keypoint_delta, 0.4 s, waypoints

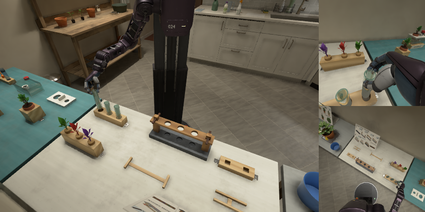R -367 540 744, 22 84 -50, -91 0 -40, 23, tips 13 21 104, 20 56 105, 6 58 105, -9 35 47, -18 35 43. Base. Camera 724, 0 66 75, 100 0 0

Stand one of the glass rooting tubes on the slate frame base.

R513486439495500499523500508t501512497i499496499m500493498r500500500l500499501 B500500500
